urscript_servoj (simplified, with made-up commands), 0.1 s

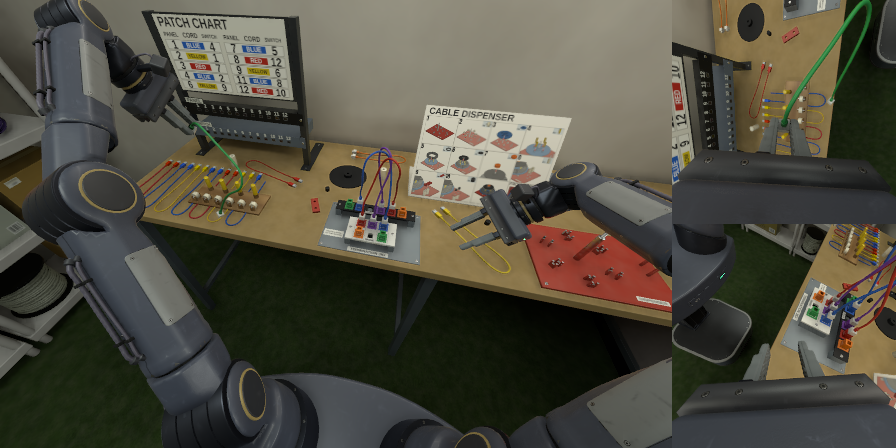R joints 25 29 23 79 13 82 -127, 488 -185 143, -11 70 -71, 86 42 28, 40. L joints 30 31 19 23 -11 102 -121, 536 490 318, 40 -19 -90, -91 6 -42, 16. Torso joints 441. Base. Camera 51 18 594, 66 15 -73, 22 -97 0
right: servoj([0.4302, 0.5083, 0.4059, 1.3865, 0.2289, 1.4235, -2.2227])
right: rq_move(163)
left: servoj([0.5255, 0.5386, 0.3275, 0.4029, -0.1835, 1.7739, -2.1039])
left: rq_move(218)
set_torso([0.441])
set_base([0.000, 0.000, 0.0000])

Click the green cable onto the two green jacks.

right: rq_move(161)
left: servoj([0.5178, 0.5246, 0.3989, 0.4693, -0.0595, 1.7985, -2.0080])
left: rq_move(255)
